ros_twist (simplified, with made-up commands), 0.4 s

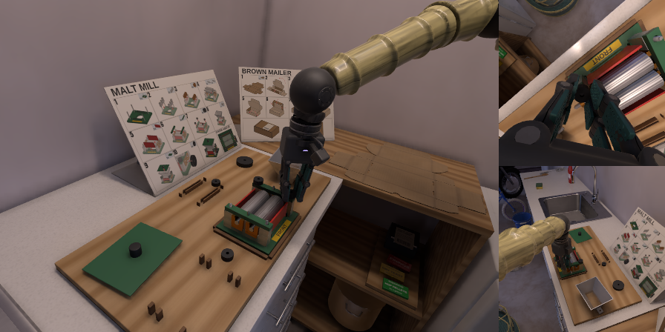R 662 -197 1014, 0 0 -100, 83 55 0, 21. Base. Camera 519 312 1363, 40 -77 -50, -86 -50 9

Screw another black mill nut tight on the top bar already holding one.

twist: {linear: {x: 0.000, y: 0.000, z: 0.000}, angular: {x: 0.01, y: 0.01, z: -1.31}}
gripper: {position: 0.000}
cmd_vel: {linear: {x: 0.000, y: 0.000}, angular: {z: 0.000}}
